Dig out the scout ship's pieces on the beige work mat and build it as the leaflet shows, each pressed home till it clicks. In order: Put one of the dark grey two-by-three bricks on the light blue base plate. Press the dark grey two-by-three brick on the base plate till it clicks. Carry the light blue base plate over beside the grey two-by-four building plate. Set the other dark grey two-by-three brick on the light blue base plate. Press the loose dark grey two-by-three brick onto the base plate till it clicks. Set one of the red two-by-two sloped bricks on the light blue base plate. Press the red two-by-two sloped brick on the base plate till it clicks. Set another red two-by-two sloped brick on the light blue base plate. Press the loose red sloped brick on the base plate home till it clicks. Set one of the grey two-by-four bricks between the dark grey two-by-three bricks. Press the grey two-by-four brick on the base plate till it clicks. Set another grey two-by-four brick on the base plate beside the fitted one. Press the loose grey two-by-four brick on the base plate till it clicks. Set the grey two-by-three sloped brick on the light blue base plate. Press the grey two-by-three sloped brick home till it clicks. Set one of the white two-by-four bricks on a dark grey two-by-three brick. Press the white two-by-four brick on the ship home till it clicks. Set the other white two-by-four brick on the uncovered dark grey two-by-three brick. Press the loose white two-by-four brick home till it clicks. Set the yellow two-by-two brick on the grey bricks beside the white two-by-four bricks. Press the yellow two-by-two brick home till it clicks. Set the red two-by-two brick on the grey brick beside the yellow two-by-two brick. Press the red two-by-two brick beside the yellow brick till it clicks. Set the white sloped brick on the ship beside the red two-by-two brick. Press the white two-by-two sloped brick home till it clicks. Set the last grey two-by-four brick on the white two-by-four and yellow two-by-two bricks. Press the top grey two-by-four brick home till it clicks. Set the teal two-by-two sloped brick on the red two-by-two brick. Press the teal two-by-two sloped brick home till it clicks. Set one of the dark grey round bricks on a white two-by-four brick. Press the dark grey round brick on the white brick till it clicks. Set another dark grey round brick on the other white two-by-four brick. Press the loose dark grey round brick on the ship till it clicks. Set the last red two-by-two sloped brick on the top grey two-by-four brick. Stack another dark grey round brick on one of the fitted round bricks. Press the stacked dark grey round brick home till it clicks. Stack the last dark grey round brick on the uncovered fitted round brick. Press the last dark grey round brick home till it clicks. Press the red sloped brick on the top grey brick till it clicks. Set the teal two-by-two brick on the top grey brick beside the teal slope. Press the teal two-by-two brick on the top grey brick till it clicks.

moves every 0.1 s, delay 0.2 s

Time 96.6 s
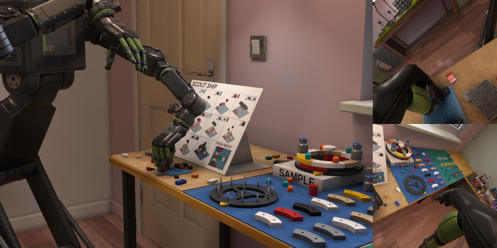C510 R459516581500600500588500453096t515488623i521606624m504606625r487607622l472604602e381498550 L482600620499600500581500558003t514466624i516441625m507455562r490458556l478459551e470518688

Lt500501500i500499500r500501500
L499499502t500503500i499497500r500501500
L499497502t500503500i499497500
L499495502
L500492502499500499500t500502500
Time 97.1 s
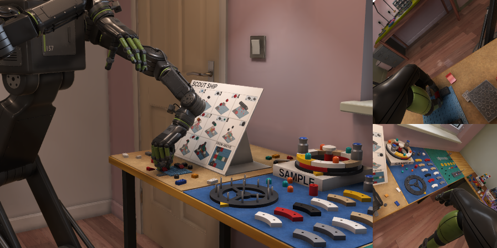C510 R459516581500600500588500453096t515488623i521606624m504606625r487607622l472604602e381498550 L482599620499600501581500558006t514468624i515438625m507455562r490459556l478459551e470518689

L501491502499499499500m500500502r500501502l500501503
L506492505500492499500i500499500m500501507r500501506
L511495508500486500500t501500500m499501505r500501505l501503504e510494517
L509497507499490500500m499501507l501501505e507496510
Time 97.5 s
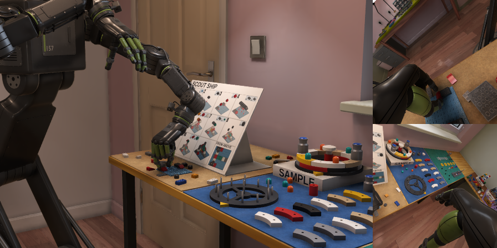C510 R459516581500600500588500453096t515488623i521606624m504606625r487607622l472604602e381498550 L483597621500600500580500560009t514470624i515437625m507455563r490459557l478459553e473517693

Lm499500505r500500502
Lm500500505r500500502
L499499501500500500500m500500502r500500502l500500502
Lm500500502r500500502
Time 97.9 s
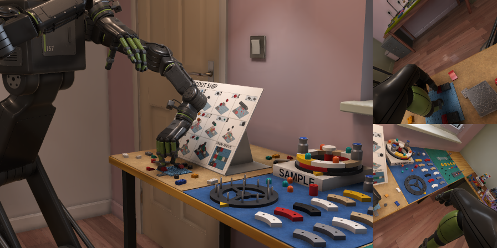C510 R459516581500600500588500453096t515488623i521606624m504606625r487607622l472604602e381498550 L486596623500600500572500569009t515470624i515436625m506457571r490460562l479461558e474515697

Lm500500502r500500502
L499498502r500500502
L499499503
hold
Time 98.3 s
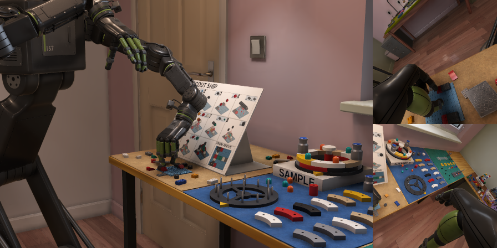C510 R459516581500600500588500453096t515488623i521606624m504606625r487607622l472604602e381498550 L486596623500600500572500569009t515470624i515436625m506457574r490460565l478461559e474515697

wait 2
L498500501
L498502502
L499508505
L501513507
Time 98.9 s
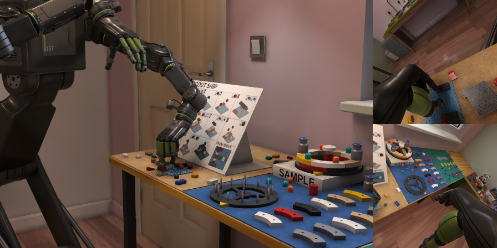C510 R459516581500600500588500453096t515488623i521606624m504606625r487607622l472604602e381498550 L486597623500600500572500569009t515470624i515436625m506457574r490460566l478461559e474516697

L501516508
L502518509
L502519506i500498501
L501517504
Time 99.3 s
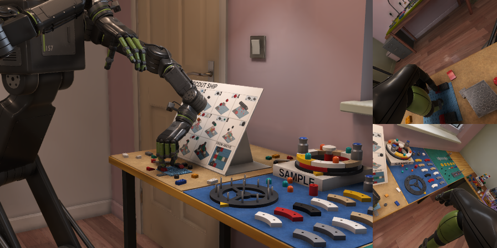C510 R458516581501600500588499453096t515488623i521606624m504606625r487607622l472604602e381498550 L486598623499600497572502569009t515470624i515437625m506457574r490460566l478461559e473517697

L500509504i499497502
L499500504i499495502
L499495503i499495502
L498491502
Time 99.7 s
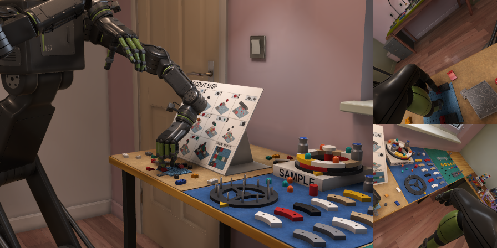C510 R459516581500600500588500453096t515488623i521606624m504606625r487607622l472604602e381499550 L486598623499600498572502569008t515470624i515438625m506457574r490460566l478461559e474517697

L497491501
Li500501500
Li500502499
hold
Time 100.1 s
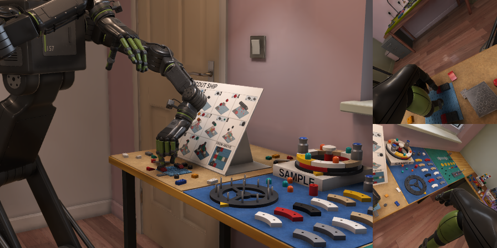C510 R459516581500600500588500453096t515488623i521606624m504606625r487607622l472604602e381498550 L485595623500600500572500569010t515470624i515434626m506457574r490460566l478461559e475515698

hold
hold
hold
hold
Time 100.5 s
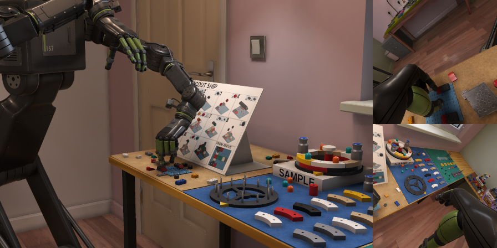C510 R459516581500600500588500453096t515488623i521606624m504606625r487607622l472604602e381498550 L485595623500600500572500569009t515470624i515436625m506457574r490460566l478461559e475515698

hold
L500499500
hold
L499499501
L498496504500498501500t500510500i500490500
L495491508498495503500
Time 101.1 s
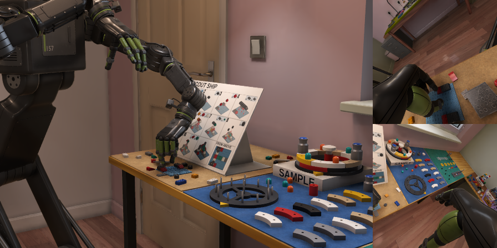C510 R459516581500600500588500453096t515488623i521606624m504606625r487607622l472604602e381498550 L485595623500600500573500569009t515470624i515436625m506457574r490460566l478461559e475515698

L493485512495492505500
L493479517493489507500e510494540
L494474518492487508500e509491543
L496471517491486508500
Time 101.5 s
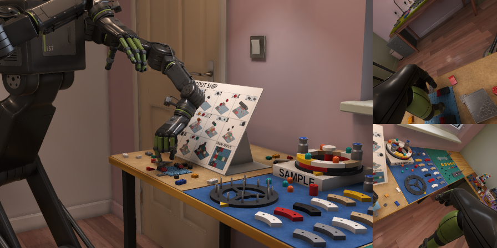C510 R459516581500600500588500453096t515488623i521606624m504606625r487607622l472604602e381498550 L483591626495600495566507575023t515480624i515427625m506457574r490460566l478461559e478513710

L497470515490486507500
L500470514490486506500
L503468512489486505500
L506467512488486503500
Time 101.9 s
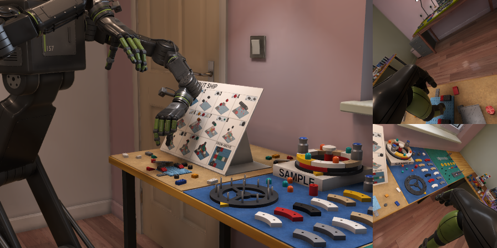C510 R459516581500600500588500453096t515488623i521606624m504606625r487607622l472604602e381499550 L482579632487597479547524585024t515480624i515426625m506457574r490460566l478461559e479510730

L508466512488486502500e493494535
L511464511488487502500e493493531
L514463511488487501500
L517463511488487499500
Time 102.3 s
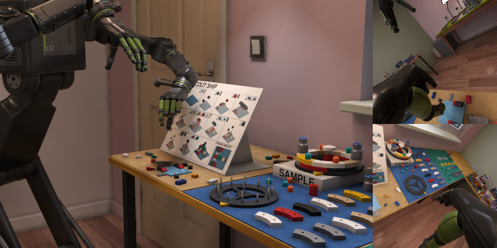C510 R459516581500600500588500453096t515488623i521606624m504606625r487607622l472604602e381498550 L485564637490591460527541587024t515480624i515426625m506457574r490460566l478461559e476508746

L520461512487487498500
L524460514487487497500
L528460516488488495500
L531462517490489494500
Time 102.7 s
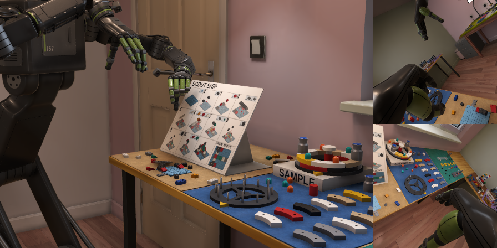C510 R459516581500600500588500453096t515488623i521606624m504606625r487607622l472604602e381499550 L494547641502582443511557582024t515480624i515426625m506457574r490460566l478461559e470507758

L533465519492490493500e489505514
L535469522493492492500
L536475527495493492500
L537480530497494493500
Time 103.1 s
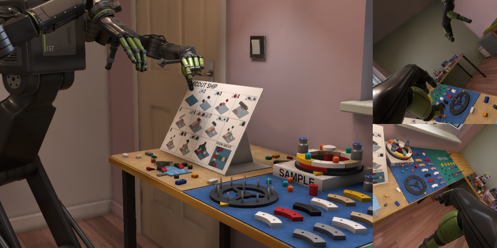C510 R459516581500600500588500453096t515488623i521606624m504606625r487607622l472604602e381499550 L509531649519572434505567574024t515480624i515426625m506457574r490460566l478461559e465508765

L537488534499494494500
L536496537502495494500e494507504
L533504539504495495500
L530511539506495496500
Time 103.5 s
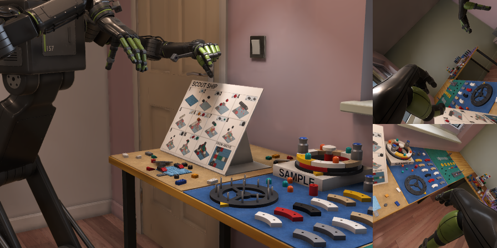C510 R459516581500600500588500453096t515488623i521606624m504606625r487607622l472604602e381499550 L526524664532568434505569573024t515480624i515426625m506457574r490460566l478461559e462509768

L526517539508495498500
L523524538509495499500
L520529537510494500500
L517533535511494501500e499497502
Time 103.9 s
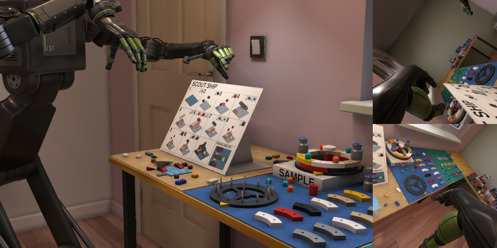C510 R459516581500600500588500453096t515488623i521606624m504606625r487607622l472604602e381499550 L539531682540572443502561579024t515480624i515426625m506457574r490460566l478461559e461509770

L515536532512493502500e500497501
L513538529512491503500e502499499
L511541526512490504500
L509543523512489505500
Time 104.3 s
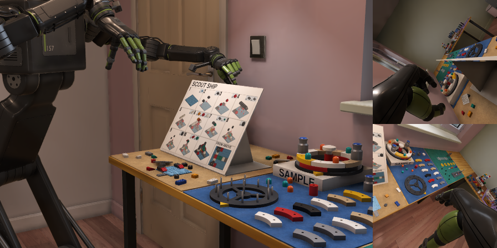C510 R459516581500600500588500453096t515488623i521606624m504606625r487607622l472604602e381499550 L547547698542581460493547588024t515480624i515426625m506457574r490460566l478461559e460509771

L507545519513488506500
L507544516512488507500
L506543513511487507500
L505543510511487507500e511503484
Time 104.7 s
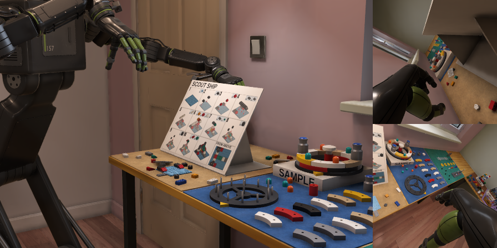C510 R459516581500600500588500453096t515488623i521606624m504606625r487607622l472604602e381499550 L551567708540590483474529592024t515480624i515426625m506457574r490460566l478461559e462511768

L504540507511487507500
L504539505510486508500
L503534502508488507500
L502525501506490505500
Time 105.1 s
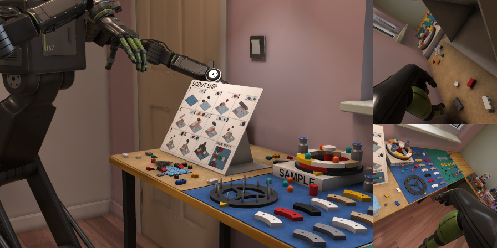C510 R459516581500600500588500453096t515488623i521606624m504606625r487607622l472604602e381498550 L553586713530595504455511588024t515480624i515426625m506457574r490460566l478461559e467513760

L500515500504494504500
hold
L499499500501499500500
hold
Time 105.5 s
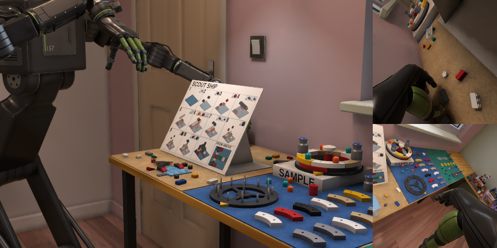C510 R459516581500600500588500453096t515488623i521606624m504606625r487607622l472604602e381498550 L554596714521597514444501583024t515480624i515426625m506457574r490460566l478461559e469515755

hold
hold
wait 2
L497499498
hold
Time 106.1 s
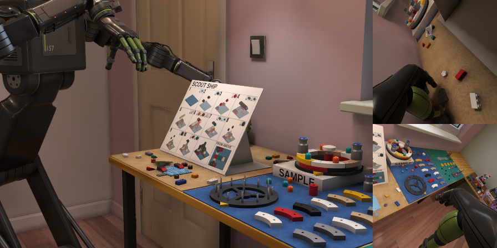C510 R459516581500600500588500453096t515488623i521606624m504606625r487607622l472604602e381498550 L554596714521597515443500582024t515480624i515426625m506457574r490460566l478461559e469515754

hold
hold
L500500501
L501502502
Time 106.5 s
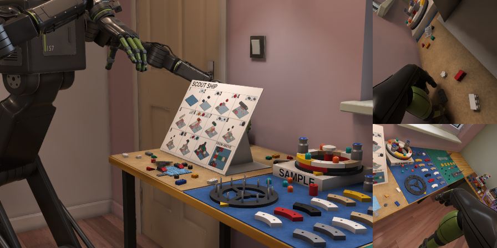C510 R459516581500600500588500453096t515488623i521606624m504606625r487607622l472604602e381498550 L553596714521597515443500582024t515480624i515426625m506457574r490460566l478461559e469515754

L500505501500501500500
L499508500
L499508500
L499506499
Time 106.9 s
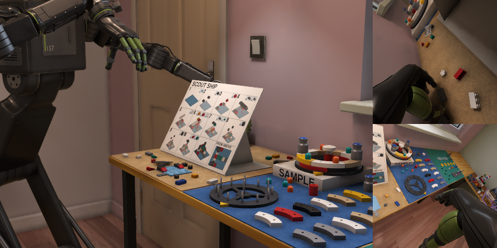C510 R459516581500600500588500453096t515488623i521606624m504606625r487607622l472604602e381498550 L554598715521597515444500583024t515480624i515426625m506457574r490460566l478461559e469517752

L499502500
hold
hold
hold
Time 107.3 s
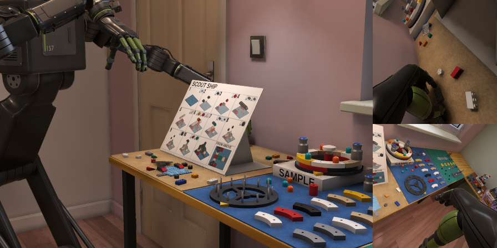C510 R459516581500600500588500453096t515488623i521606624m504606625r487607622l472604602e381498550 L554601715521597515444500583024t515481624i515426625m506457574r490460566l478461559e469518751

Lt500494500i500504500
hold
hold
Lt501495500i500505500
L498500500t501495500i500505500
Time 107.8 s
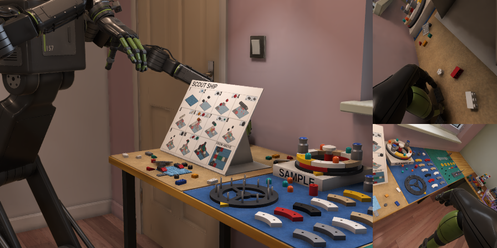C510 R459516581500600500588500453096t515488623i521606624m504606625r487607622l472604602e381498550 L554601715521597515444500583019t514477625i515428625m506457574r490460566l478461559e469518751

Lt501495500i500505500
Lt501499500i500501500
Lt501494498i501506498m500500499
Lt502488497i502512497m500500497r500500497l501500497
Lt502484496i502515496
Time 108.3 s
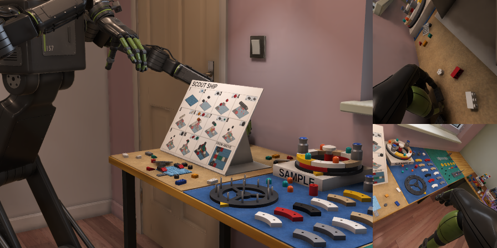C510 R459516581500600500588500453096t515488623i521606624m504606625r487607622l472604602e381498550 L554601715521597515444500583016t514475625i515430626m506457574r490460566l478461559e469518751

Lm500500497r500500497
Lm500500497r500500497l501500498
Lm500500497l501500498
Lm500500497r500500497l500500498
Lm500500497r500500497l500500498
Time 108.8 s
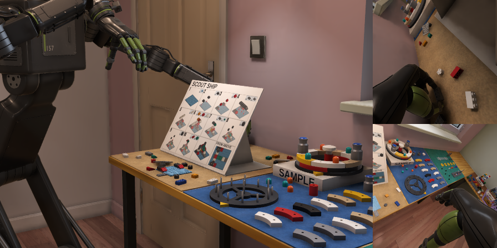C510 R459516581500600500588500453096t515488623i521606624m504606625r487607622l472604602e381498550 L554601715521597515444500583014t514474624i515432625m506457569r490460561l479461555e469518751

L498496500
L498489500m500500497r500499497l500499498
L500481498499502500500t502488497i502511497m500500497l500499498
L501475497499506500500t501493499i501507499
L500466493499510500500t501494499i501506499m500499499r499498499l500499499
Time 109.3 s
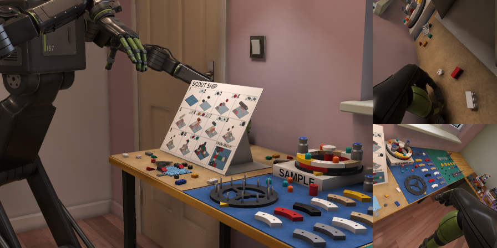C510 R460516581500600500588500453096t515488623i521606624m504606625r487607622l472604602e381498550 L554598715521597515444500583014t515473624i515432625m507456566r490460558l479460553e469516753

L499454490498514501500r499498500l500499500e503481507
L496447488498516501500m500499501
L494445487498515501500t501492498i501508498
L490446485497514502500t501491498i501509498m500499500
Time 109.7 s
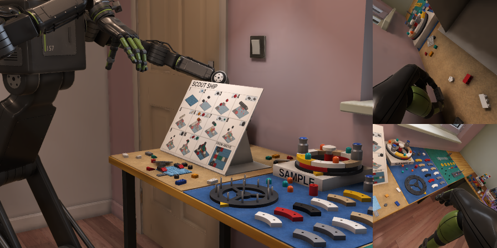C510 R459516581500600500588500453096t515488623i521606624m504606625r487607622l472604602e381498550 L555585712522597510456501590016t515474625i515431625m507456564r490458557l478459552e470511756

L487447484497513502500t501489497i501511497m500500499r500499499l500500499
L484449483497511502500t501488497i502512497
L481451480497510502500t501486497i502513497m500500499e503483503
L479453478497509503500t501486496i502514497
